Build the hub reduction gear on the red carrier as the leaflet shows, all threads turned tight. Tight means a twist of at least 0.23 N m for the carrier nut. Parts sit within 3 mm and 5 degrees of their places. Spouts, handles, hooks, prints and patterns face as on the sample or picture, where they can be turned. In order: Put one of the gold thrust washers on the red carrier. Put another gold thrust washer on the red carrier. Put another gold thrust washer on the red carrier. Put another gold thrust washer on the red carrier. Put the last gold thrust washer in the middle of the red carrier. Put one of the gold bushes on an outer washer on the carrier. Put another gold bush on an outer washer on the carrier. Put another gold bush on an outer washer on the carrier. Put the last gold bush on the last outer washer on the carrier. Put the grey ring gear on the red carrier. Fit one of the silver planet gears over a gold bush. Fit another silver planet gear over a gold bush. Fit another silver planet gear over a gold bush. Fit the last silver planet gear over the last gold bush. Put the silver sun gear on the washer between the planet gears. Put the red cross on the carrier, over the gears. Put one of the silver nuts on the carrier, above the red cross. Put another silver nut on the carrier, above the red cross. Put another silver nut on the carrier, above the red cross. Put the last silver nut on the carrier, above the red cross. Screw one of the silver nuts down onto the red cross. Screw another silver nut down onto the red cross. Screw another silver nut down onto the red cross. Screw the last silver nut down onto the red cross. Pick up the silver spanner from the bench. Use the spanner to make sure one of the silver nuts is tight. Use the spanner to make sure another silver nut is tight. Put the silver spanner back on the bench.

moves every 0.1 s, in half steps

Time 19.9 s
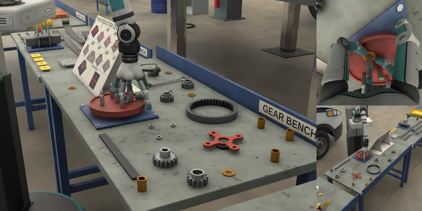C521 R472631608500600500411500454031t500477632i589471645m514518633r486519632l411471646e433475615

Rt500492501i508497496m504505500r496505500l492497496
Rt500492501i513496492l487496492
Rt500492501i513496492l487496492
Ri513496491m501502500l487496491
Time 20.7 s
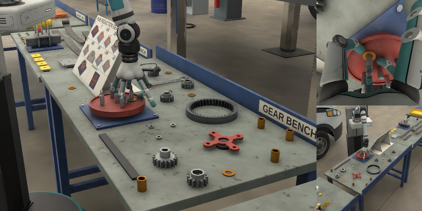C521 R472631608500600500411500454039t500471631i609465633m516522631r484522631l391465633e433474615

R499488498r502498499
R497472499t500499502i504499496m502503502r498503502l496499496
R497446499500496500500m502503502r498503502
R498422501500492500500t500499501i510497492l490497492
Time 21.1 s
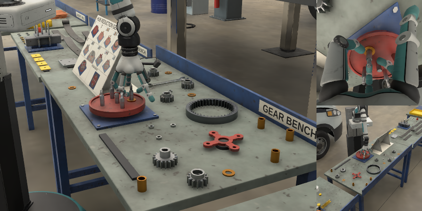C521 R472623607500600500412500453041t500471633i604466637m517523632r483523633l396466637e430470616

R504412503500488500500
R508416507501486502500i505498496l495498496
R518434513501488502500i504499496l496499496
R531456519500490500500i503499497l497499497
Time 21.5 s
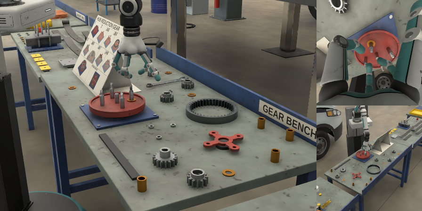C521 R475607610500600500417500445042t500471633i611464631m517523633r483523633l389464631e422459619

R546480530500488500500
R555500538500486500500
R565522544500484500500
R573536549500482500500
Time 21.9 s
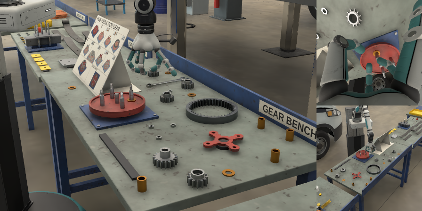C521 R488609618499600499423499436042t500471633i613464629m517523633r483523633l387464629e426463624

R576544552502480499500
R576546552502480499500
R575546550502480499500
R576546552501480497500
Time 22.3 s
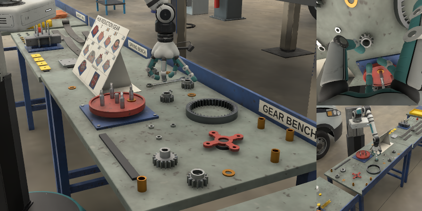C521 R506619630499600500434499425042t500471633i613464629m517523633r483523633l387464629e437478629

R576546552501480497500
R574546551500480500500
R573548549502482499500
R568550545501486497500
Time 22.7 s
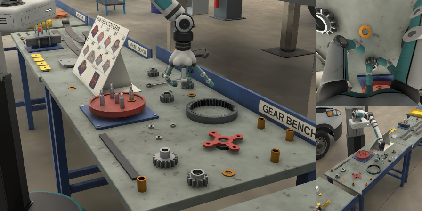C521 R522630641499600500445499417042t500471633i613464629m517523633r483523633l387464629e444499635

R555546538501490497500
R540540528501492497500
R524530514
R509522504
